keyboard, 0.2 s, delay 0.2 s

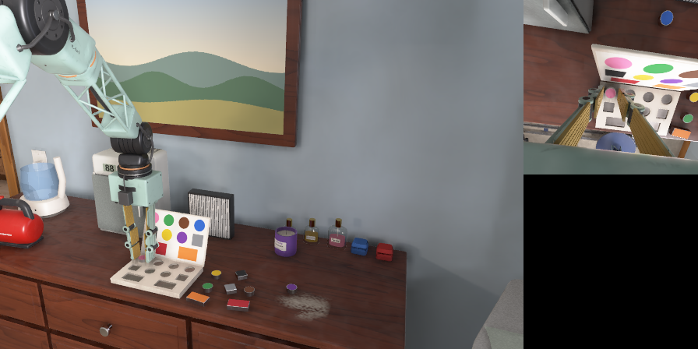R -337 615 1065, 0 100 0, 95 0 -32, 37. Camera 660, 0 33 94, 100 -1 0

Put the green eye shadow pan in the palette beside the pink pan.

> d7 r8 s3 z3
